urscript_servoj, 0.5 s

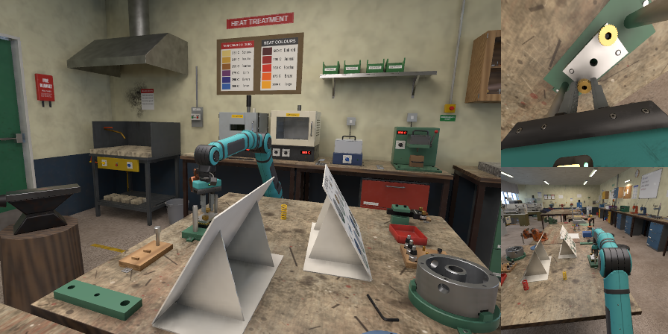R joints -10 29 67 0 83 117, 933 154 74, 0 0 -100, 96 -30 0, 24. Base. Camera 1774 945 445, -81 -56 -17, -57 82 2
servoj([-0.1731, 0.5117, 1.1657, 0.0040, 1.4554, 2.0433])
rq_move(199)
set_base([0.000, 0.000, 0.0000])

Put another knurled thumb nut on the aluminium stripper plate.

servoj([-0.1742, 0.5114, 1.1692, -0.0020, 1.4534, 2.9234])
rq_move(255)
set_base([0.000, 0.000, -0.0001])
